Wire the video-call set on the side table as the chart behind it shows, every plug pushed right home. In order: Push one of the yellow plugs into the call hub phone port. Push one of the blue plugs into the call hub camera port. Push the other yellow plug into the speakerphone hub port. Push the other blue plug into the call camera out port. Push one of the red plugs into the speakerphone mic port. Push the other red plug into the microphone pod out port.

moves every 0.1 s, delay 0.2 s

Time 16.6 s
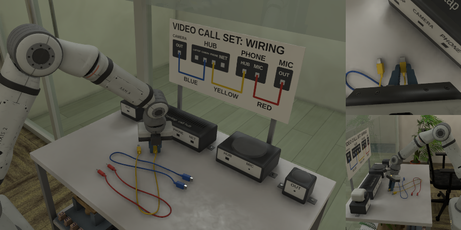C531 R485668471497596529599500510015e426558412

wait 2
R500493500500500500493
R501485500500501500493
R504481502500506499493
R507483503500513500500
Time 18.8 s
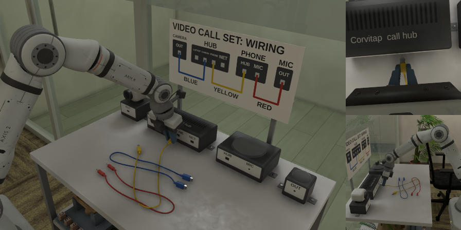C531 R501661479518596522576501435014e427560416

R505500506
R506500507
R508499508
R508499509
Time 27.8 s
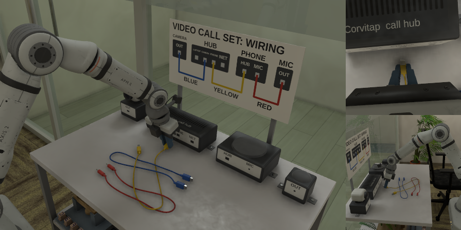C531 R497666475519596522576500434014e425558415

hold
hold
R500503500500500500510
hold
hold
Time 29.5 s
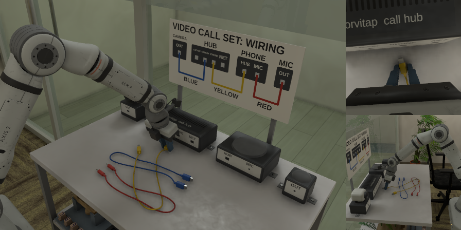C531 R497668476519595523576500434019e426559416

hold
R500501500500500500497
hold
hold
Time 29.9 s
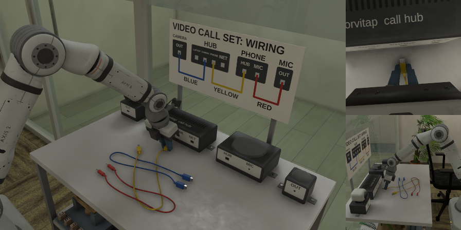C531 R497668476519596522576500434015e426559416

hold
R500501500500500500493
R500500500500500500493
R501492500500500500493
R501484500
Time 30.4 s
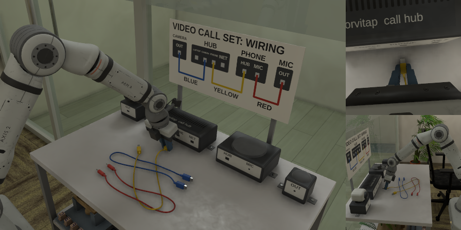C531 R497668476519596522575500434014e426559416

R502481502
R504483504500499500500
R504490503
hold
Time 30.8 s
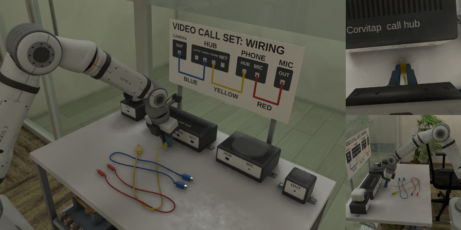C531 R497662476519596522576500435014e424558415

hold
hold
R504500503
R508501506501501499500
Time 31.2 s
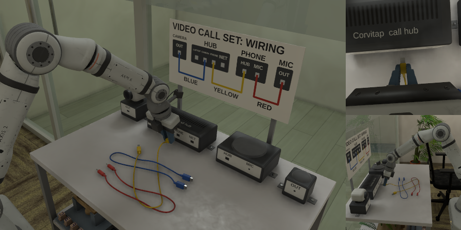C531 R498660477519596522576500435014e424558415

R509501507
R507500506501500499500
R506500505
R505500504
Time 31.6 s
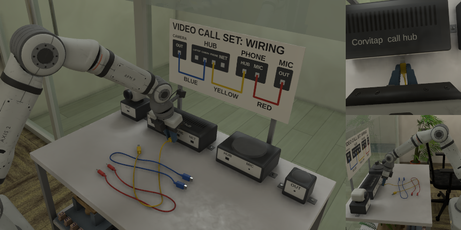C531 R501660479520595523576500434014e426559416

R504500505
R505500506
R506500506501500499500
R506500506502500498500
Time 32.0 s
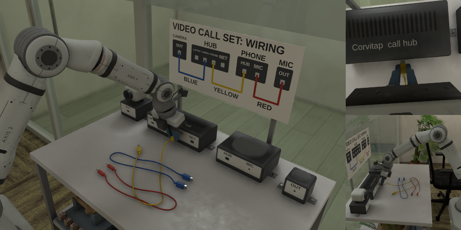C531 R503661481520595523576500435014e428561418

R507500507
R507500508502500498500
R505500506
hold
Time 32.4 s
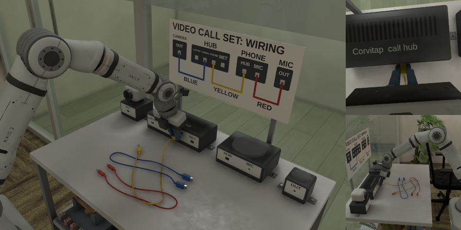C531 R504661482521595524576500435014e428561418

R505500505502500498500
hold
hold
R503500504501500499500
R502500502
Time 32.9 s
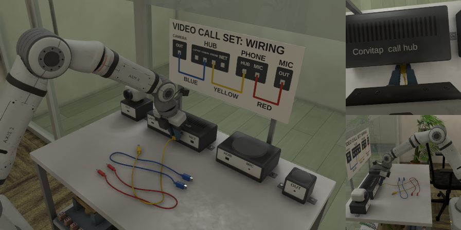C531 R504661482521595524576500435014e428561418

R500500500500500500500
R499500499
hold
hold
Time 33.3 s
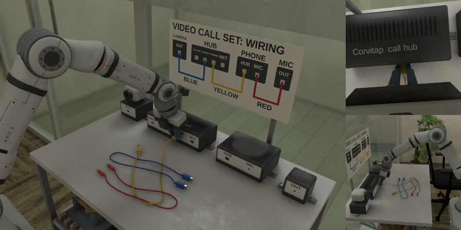C531 R504661482521595524576500435014e428561418

R499500499499500500510
R499500499499500500507
hold
hold
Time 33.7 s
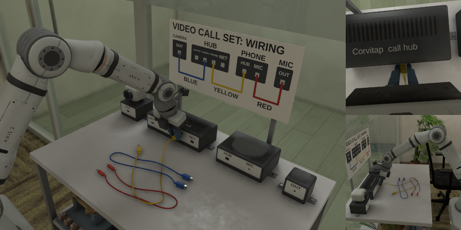C531 R504661482521595524576499435024e428561418

R499495498
R497487496
R496480492500502500500
R496475488499505501500
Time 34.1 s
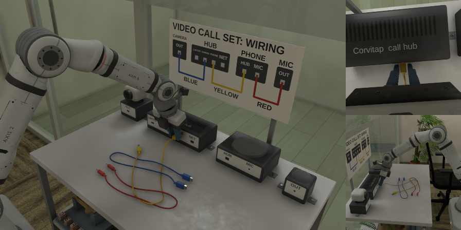C531 R504659481521595523576500435021e427561418

R498479479496514501500
R502489468492528501500
R505499461489538502500
R507502459488541502500
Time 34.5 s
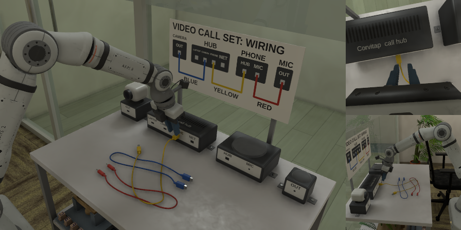C531 R503650472524596513559496420021e422556413

R506503458488541502500
R505502457488541502500
R505503457487542502500
R504503458487542502500
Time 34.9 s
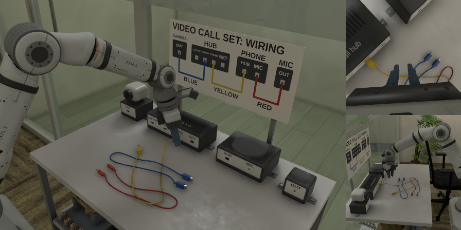C531 R505651457521597486511484402021e424557414

R504504458489535502500
R505505456493523501500
R505505461496512501500
R504503471
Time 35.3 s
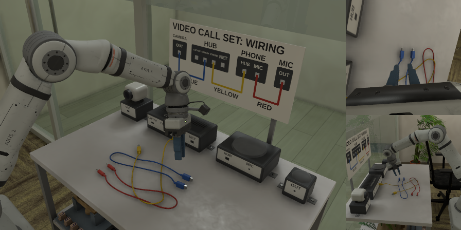C531 R507653436503593462457467416021e433562413

R503503484
R501501493
hold
hold
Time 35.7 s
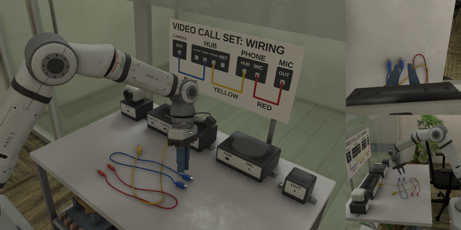C531 R509654428501592461454466418021e434562410

R500505501500501499500
R499512501500502499500
R499518501500502500500
R498521501500502500500
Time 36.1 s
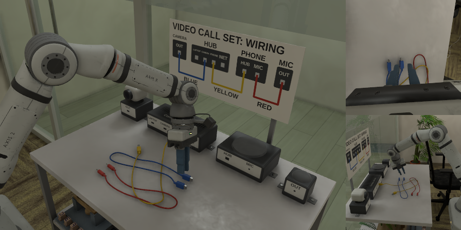C531 R508656428502592461453466419021e435562411

R499518500
R499512500
R499508500
R500505500
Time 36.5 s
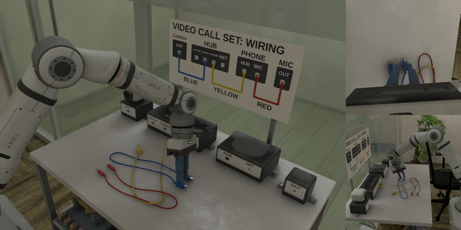C531 R508663428501592461452466419021e437565412

R499502497
R497502495
R496503493
R497504494
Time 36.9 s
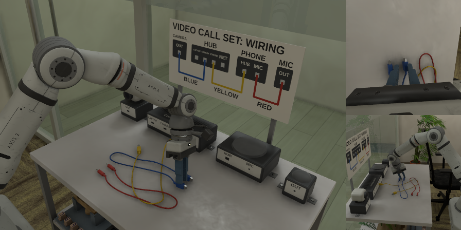C531 R508664428501592461452466419021e437565412

R498505496501500500500
R499505498502500499500
hold
R499499499
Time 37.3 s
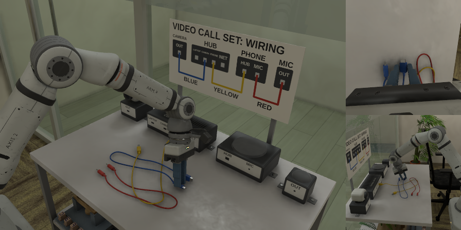C531 R506666426501592462452467419021e436564411

R500500499
hold
hold
R500500500500500500497
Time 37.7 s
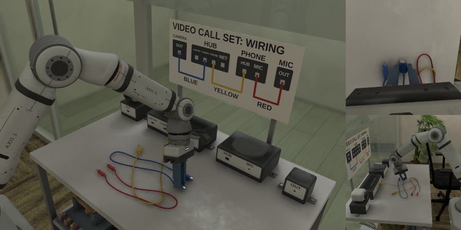C531 R506666425502592462451468419021e436563411

R500500500500500500509
R500499500500500500508
hold
R499500499503500498500
R499502498508500494500
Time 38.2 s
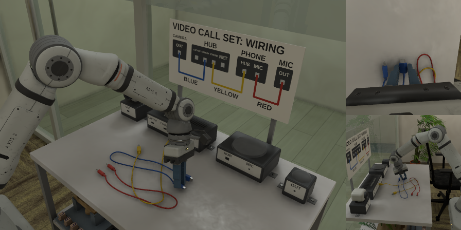C531 R506666425502592462451467419021e436563411

R498502497513500491500
R498503498515500489500
R499503498513500490500
R499503499509500491508
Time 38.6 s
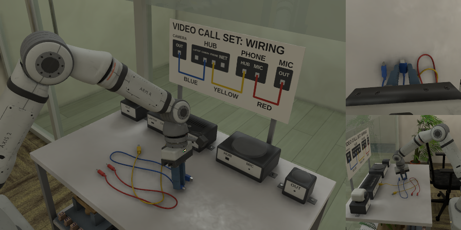C531 R506667424511596475449484415021e430558405

R499503500505500493500
R499501500501500494508
hold
R500501500499500499508
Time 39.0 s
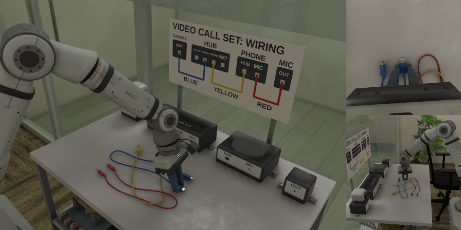C531 R506668424523596486448500414018e426555402

hold
hold
hold
hold
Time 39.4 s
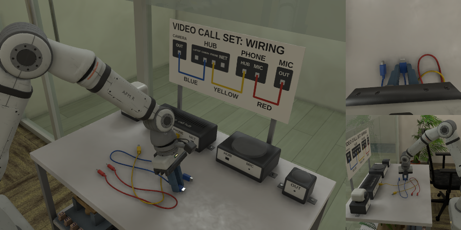C531 R506668424525596485448501415018e425555402

R500501500500500500490
R500500500
R501493501
R503483503
R507471508
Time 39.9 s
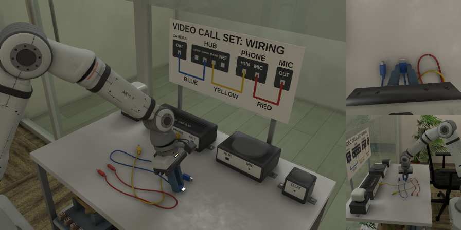C531 R506667424525596485448501415017e425554402

R511466513499498500500
R521473524499488500500
R529485535500477500500
R529495543500470500500
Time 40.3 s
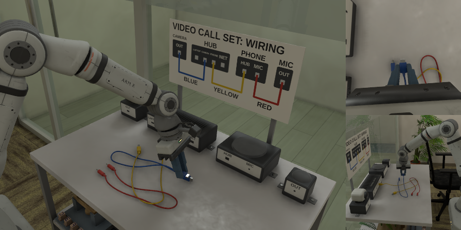C531 R509656429526596486451500413017e423553402

R519499548500467500500
R497500548501466499500
R477500545501467499500
R462498541501469499500
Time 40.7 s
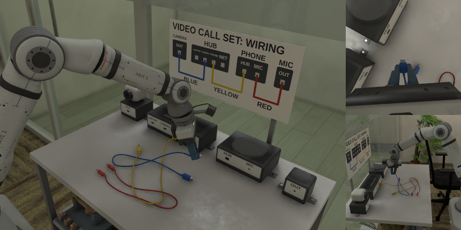C531 R519653448529596498494499400017e429558407

R456499538500470500500
R455500536500471501500
R455500536500471501500
R457502536500472501500
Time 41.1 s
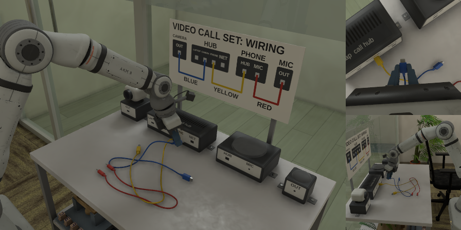C531 R500653467527596513544500410017e420554410

R462503535500473500500
R477508530501481500500
R492513525501490501500
R503514519500496501500
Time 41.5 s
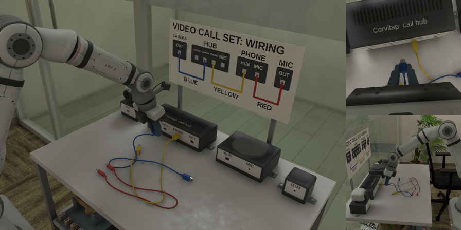C531 R486654480521596521572499431017e415553412

R507512513
R505506506
R502502502
hold
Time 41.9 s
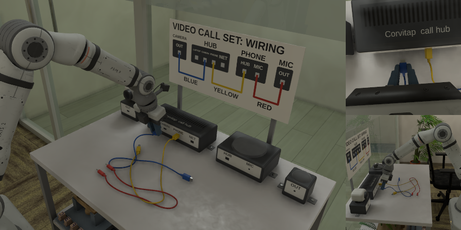C531 R487660487519596522576500435017e419557419

hold
R504501503
R508501506
R509502507
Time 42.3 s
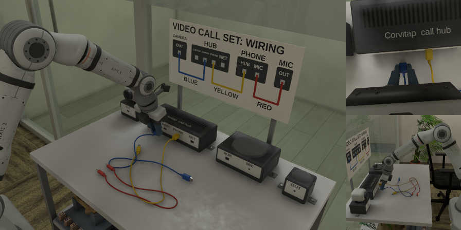C531 R487660488519596522576500435017e419557419

R506501506
R505499505
R504500505
R505499505
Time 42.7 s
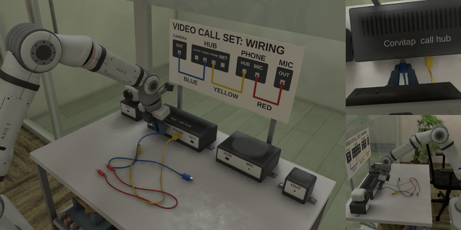C531 R490660490519596522576500435017e422559421

R506500506501500499500
R507500508502500498500
R507500508503500497500
hold
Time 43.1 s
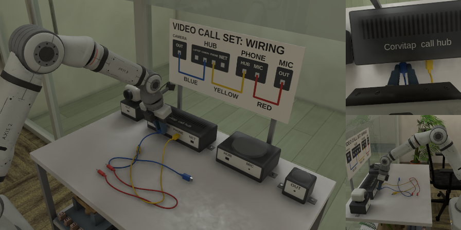C531 R491660492518596521576500435017e423560422

R505500505
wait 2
R503500504501500499500
R502499502
R500499500500500500500
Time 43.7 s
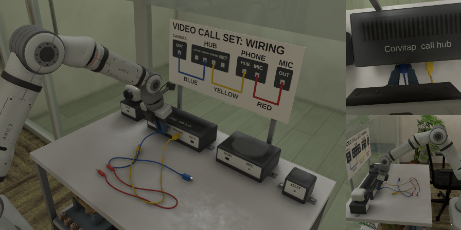C531 R492660492519596522576500435017e423561422

R499499499
R499499498
hold
hold
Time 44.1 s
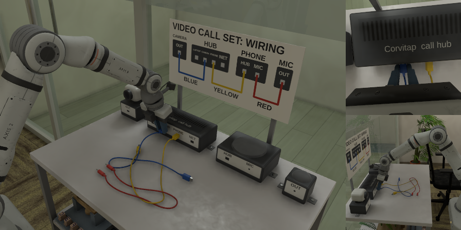C531 R492660492519596522576500435017e423560422

R499499498500500500510
R499499498500500500504
R498495497
R497486496
R493478495500498502500
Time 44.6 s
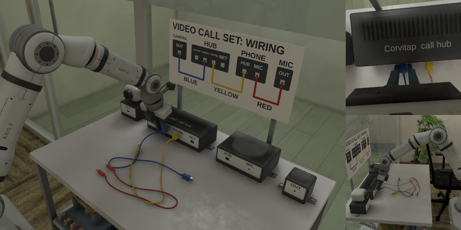C531 R491660492519596522576500435027e422560422

R488474493500493504500
R482479492500483508500
R474490491501470514500
R470498492501462518500
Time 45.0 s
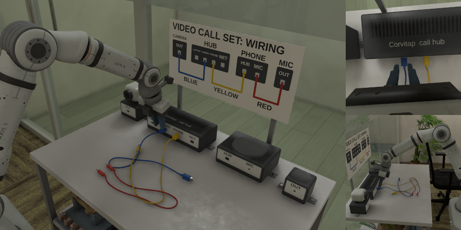C531 R487651489513596524581503441021e419556417

R468501491502460520500
R467506489502464518500
R469513486501472514500
R473518486500482509500
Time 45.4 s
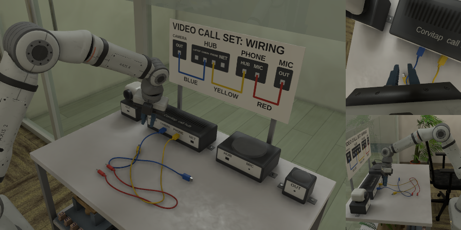C531 R475650485476594523596527490021e425559418

R481518488500492504500
R489512492
R495505497
hold
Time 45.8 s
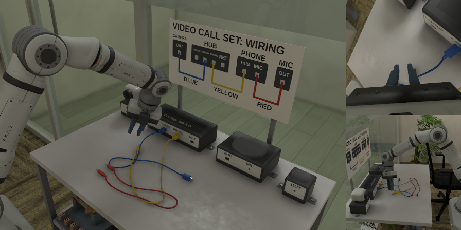C531 R465656480462591516592537511021e425560418

R500500500
hold
R500504501500503501500
R500511503500507501500
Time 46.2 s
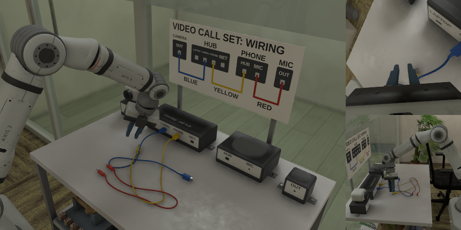C531 R464658479461591516592537511021e425560418

R504516503500510500500
R509515502500510500500
R513511500500507500500
R517506498
